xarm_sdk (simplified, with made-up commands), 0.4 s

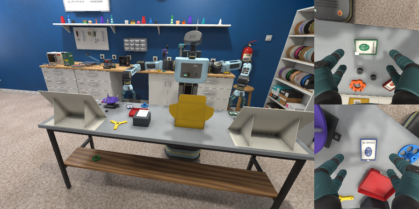R 343 -560 101, 0 0 -100, -51 86 0, 88, tips 19 -52 131, 19 52 131, -19 52 131, -19 -52 131. L 292 407 101, -1 0 -100, -9 100 0, 87, tips 18 52 131, 19 -52 131, -19 -52 131, -19 52 131. Base. Camera 1589 -95 637, -90 -14 -42, -16 99 2
right.set_servo_cartesian([343.0, -559.8, 101.4, 179.8, 0.0, -149.2])
right.set_gripper_position(668)
right.move_thumb(18.7, -52.0, 131.0)
right.move_index(18.6, 52.0, 131.2)
right.move_middle(-18.6, 51.9, 131.3)
right.move_ring(-18.6, -52.1, 131.3)
left.set_servo_cartesian([292.4, 407.4, 100.9, -179.9, -0.4, -175.0])
left.set_gripper_position(666)
left.move_thumb(18.3, 52.0, 131.2)
left.move_index(18.6, -51.7, 131.2)
left.move_middle(-18.6, -51.9, 130.8)
left.move_ring(-18.6, 51.7, 131.0)
base.move(0.0, 0.0, 0.0)

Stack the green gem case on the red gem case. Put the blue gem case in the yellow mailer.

right.set_servo_cartesian([336.8, -558.6, 47.5, 179.9, -0.1, -150.2])
right.set_gripper_position(550)
right.move_thumb(18.7, -42.6, 132.0)
right.move_index(18.6, 39.0, 132.2)
right.move_middle(-18.6, 39.1, 132.3)
right.move_ring(-18.6, -39.3, 132.3)
left.set_servo_cartesian([291.2, 404.2, 47.7, -180.0, -0.4, -175.1])
left.set_gripper_position(670)
left.move_thumb(18.4, 52.2, 131.1)
left.move_index(18.6, -52.0, 131.1)
left.move_middle(-18.6, -52.2, 130.8)
left.move_ring(-18.6, 52.5, 130.5)
